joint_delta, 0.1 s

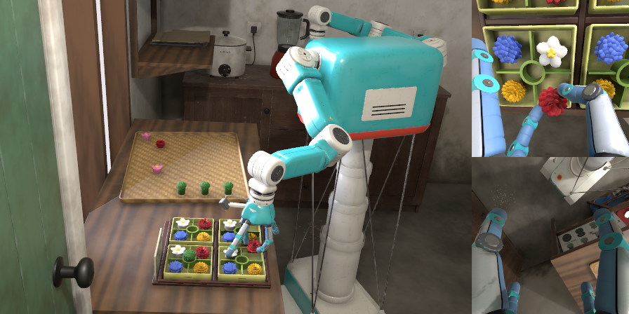R joints 91 19 -58 98 93 -105 7, 353 21 280, 0 0 -100, 0 100 0, 126, tips 0 -73 123, 72 0 123, 0 72 123, -72 0 123. L joints -60 4 95 79 -123 93 -87, -409 560 59, -3 10 -99, 90 44 2, 29, tips 0 21 123, 90 0 114, 0 -21 123, -90 0 113. Torso joints 472. Base. Camera -1352 978 792, 84 -32 -43, -33 -94 5

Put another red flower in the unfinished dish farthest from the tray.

L508497492491495484496485t500497499i503500497m500504499r500500500 B500500500
